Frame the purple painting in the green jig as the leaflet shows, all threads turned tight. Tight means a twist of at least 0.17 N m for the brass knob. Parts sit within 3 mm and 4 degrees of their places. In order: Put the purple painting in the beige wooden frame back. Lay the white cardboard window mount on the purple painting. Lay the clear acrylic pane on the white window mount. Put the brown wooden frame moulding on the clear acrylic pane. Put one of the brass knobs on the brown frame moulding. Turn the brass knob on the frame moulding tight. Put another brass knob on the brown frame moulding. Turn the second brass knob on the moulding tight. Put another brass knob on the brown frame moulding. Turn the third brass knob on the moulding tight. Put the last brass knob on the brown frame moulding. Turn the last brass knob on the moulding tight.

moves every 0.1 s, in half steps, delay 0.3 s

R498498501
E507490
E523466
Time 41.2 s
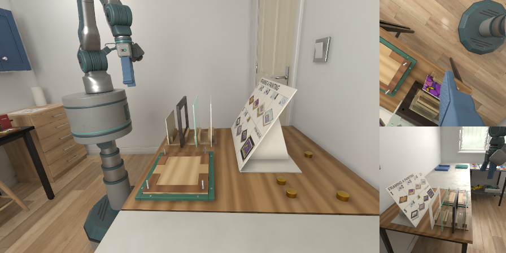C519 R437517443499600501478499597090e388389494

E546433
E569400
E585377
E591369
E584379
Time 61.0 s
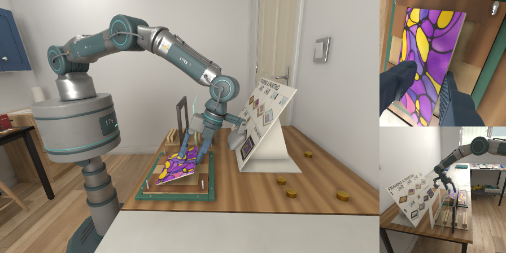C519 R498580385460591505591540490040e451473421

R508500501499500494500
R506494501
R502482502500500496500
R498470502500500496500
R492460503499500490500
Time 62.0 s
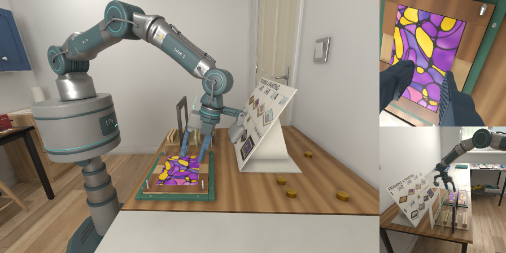C519 R499574385474597503596526489041e448456421

R492482503
R496492502500500498500
hold
hold
R499492506500492500500
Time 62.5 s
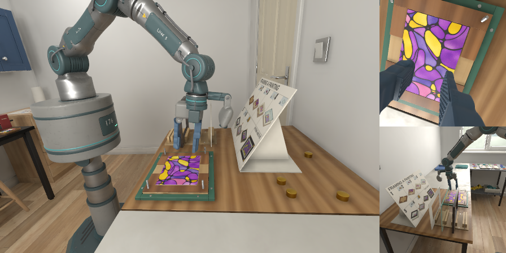C519 R496568385485599502598515489041e442443421

R503486512502482500497
R506478522502468500500
R510468532504454498495
R513458540506440498500
R513454542506432499500
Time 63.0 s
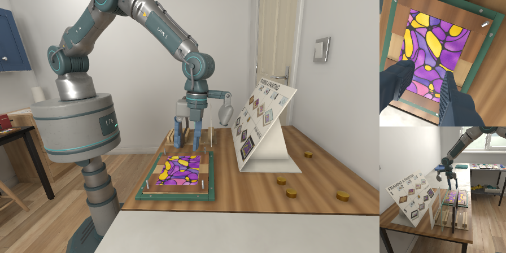C519 R497566387485599501599515502038e442441423

R515454542506430499500
R513452544507430498496
R513452543505430498500
R513452544506428499500
R513452545506428500500
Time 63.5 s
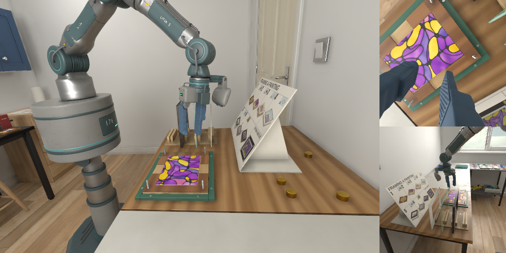C519 R501555397487599498581511558032e441432431

R514452545507430499496
R514454545506430499500
R515456548504428500500
R515458550504428499500
R515462554506430499496
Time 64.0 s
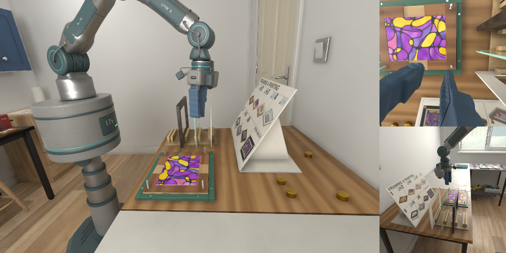C519 R505543408491599496529506595028e438423439

R514464556506430500500
R516468558504428498500
R516470563504428499500
R515476568504430500500
R517480573505430498500
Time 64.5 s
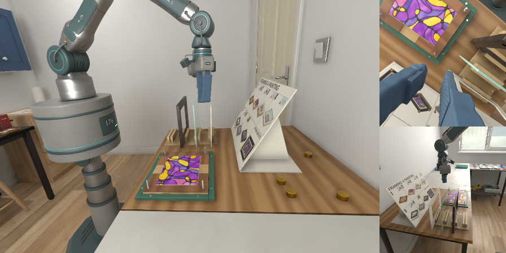C519 R510534422495600496465502594024e436417447

R517486576504428498500
R516490583504428498500
R515496588504430499500
R513500586503436498500
R509504577504446498500
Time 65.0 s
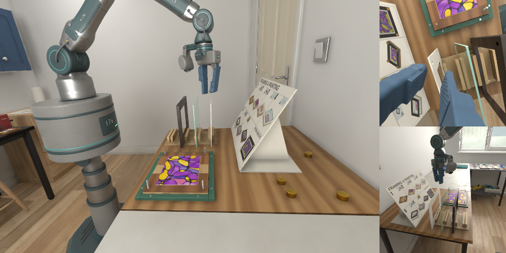C519 R514530441498600497415500553024e435415456

R503502556504462499500
R501502534504476499500
R501500516502488500500
hold
hold
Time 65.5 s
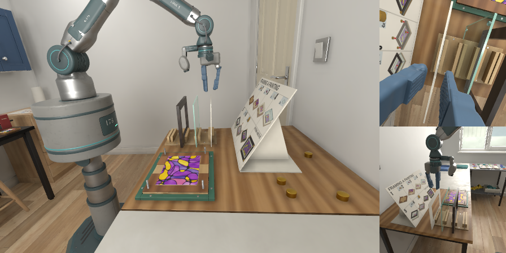C519 R517531458500600500401500512024e436415464

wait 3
R496498498
hold
R498498498
hold
hold
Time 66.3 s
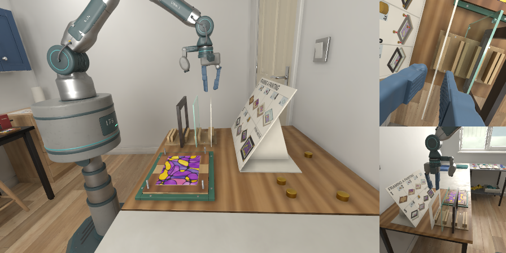C519 R517531459500600500401500511024e437415464

R500516498500500502500
R502536498500500504500
R506554497500500504500
R506556497500500504500
R502550500
R502536500
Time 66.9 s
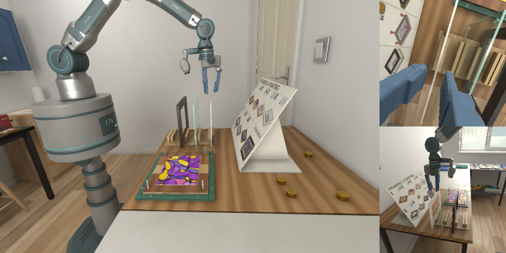C519 R518536458498600500401498511024e441420463

R500522500
R502512500
hold
R500500500
hold
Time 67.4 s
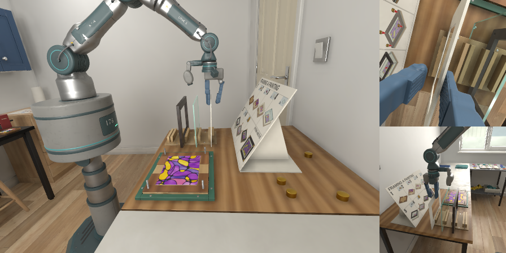C519 R519547458496600500401496511024e445425463

R498498500500500500476
hold
hold
hold
hold
hold
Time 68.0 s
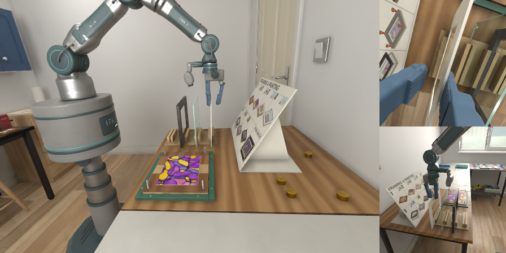C519 R519548458496600500401496511010e445426463

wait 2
R498488498
R498478498
R498460496502502498500
R497446492504506498500
R497436476512514499500
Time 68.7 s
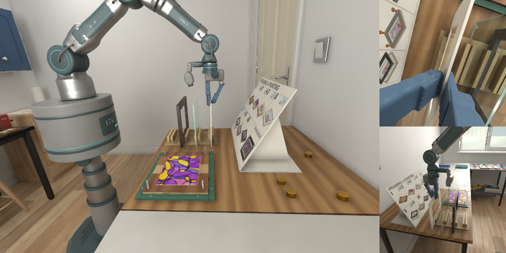C519 R519547458496600500401496511002e445425463

R495438460520524498500
R495444440532536495500
R494452428541544492500
R495462422549550488500
R495470425551552487500
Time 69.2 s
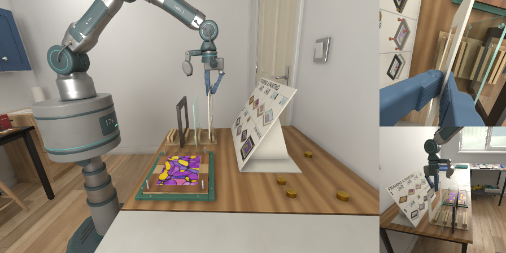C519 R519533452498599511403496523002e439418455

R497476430550552489500
R499480434552552488500
R498486437551552487500
R495492436551552488500
R492498437550554490500
